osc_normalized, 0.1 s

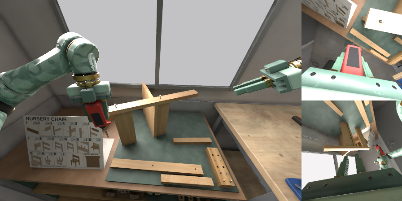R 518 -191 468, 10 77 -63, -97 21 11, 20. L 335 272 387, -19 -8 -98, 52 -86 -3, 42. Base. Head 16 37. Camera 140 24 649, 77 22 -60, 27 -96 0

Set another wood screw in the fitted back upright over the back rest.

[0.000, 0.000, 0.000, 0.000, 0.000, 0.000, 0.63, 0.020, -0.059, 0.117, 0.001, -0.023, 0.161, 0.42, 0.000, 0.000, 0.000, 0.000, 0.000]
